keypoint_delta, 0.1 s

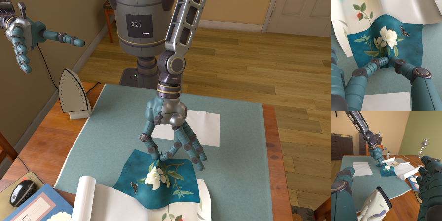R -437 523 818, 79 7 -61, -59 -19 -78, 202, tips 0 -119 232, 37 116 235, 0 116 235, -37 116 235. L -16 789 514, -10 87 -49, -96 5 28, 0, tips 0 22 232, 37 -152 217, 0 -6 234, -37 -153 216. Camera 859, 0 73 69, 100 0 0

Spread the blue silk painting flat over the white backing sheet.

R500500500500500500500500500 L501500502500500501500500501t500487495i500509506m500518491r500511507
